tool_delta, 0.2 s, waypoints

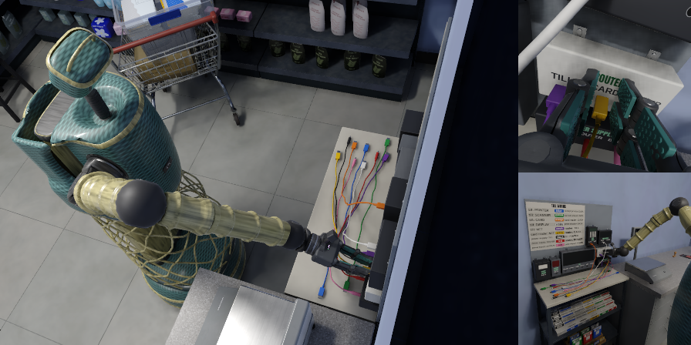R 104 1322 505, 88 32 -34, -36 0 -93, 25. Base. Camera 1503, -13 83 54, 99 15 0

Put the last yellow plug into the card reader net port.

R495497471503497499500 B500500500
